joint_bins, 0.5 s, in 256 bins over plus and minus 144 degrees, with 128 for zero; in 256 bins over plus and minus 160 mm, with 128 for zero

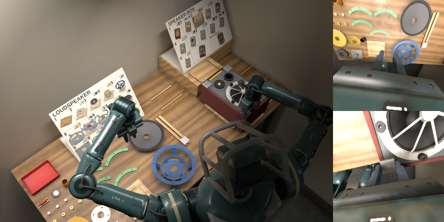R joints 96 63 -92 103 -86 93 17, 451 -319 158, 0 0 -100, 39 -92 0, 39. L joints 115 57 -87 105 110 -109 -114, 408 271 311, 1 0 -100, 25 -97 0, 26. Torso joints 378. Base. Camera -285 357 1430, 55 -20 -81, -34 -94 0

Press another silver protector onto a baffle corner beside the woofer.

126 128 127 128 127 126 128 0 128 128 128 128 128 128 128 60 128 128 128 128
